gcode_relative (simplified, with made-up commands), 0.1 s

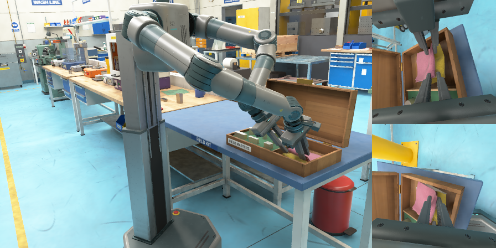R 718 -73 63, 15 52 -84, -42 -74 -53, 16. L 641 -29 65, 56 24 -79, -42 -74 -53, 16. Base. Camera 868 -1282 566, -47 83 -30, 88 48 -5

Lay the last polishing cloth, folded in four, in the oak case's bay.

T1 G91 G1 X-1.1 Y-1.4 Z2.3 A-0.3 B0.2 C0.0 S16.0
T2 G91 G1 X-0.6 Y-1.7 Z2.5 A-0.2 B0.3 C0.0 S16.4
